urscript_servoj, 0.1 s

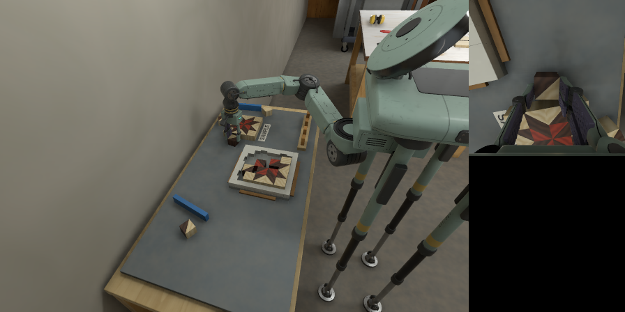R joints 63 104 -81 98 -75 96 -40, 720 -103 900, 0 0 -100, 98 -22 0, 41. Torso joints 584. Base. Camera 370 783 1647, 27 -68 -68, -95 -31 -7
servoj([1.0966, 1.8201, -1.4170, 1.7171, -1.3024, 1.6790, -0.6950])
rq_move(167)
set_torso([0.584])
set_base([0.000, 0.000, 0.0000])

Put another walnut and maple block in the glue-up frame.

servoj([1.1000, 1.8282, -1.4070, 1.7198, -1.2922, 1.6864, -0.6921])
rq_move(185)
